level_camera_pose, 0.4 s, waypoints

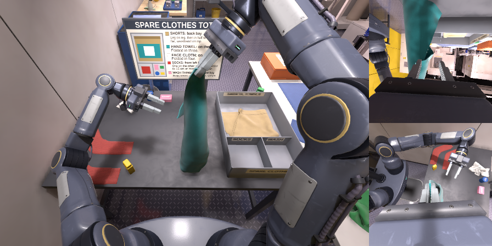R 40 246 405, -60 79 -16, -29 -3 96, 3. L -104 470 502, 91 38 -17, 18 0 98, 46. Base. Head 0 49. Camera 785, 0 75 66, 100 0 0
R510561351440579484471497596003 L474618376591538483518500598046 B500500500 E500500

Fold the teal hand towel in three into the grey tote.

L474618375 E500499
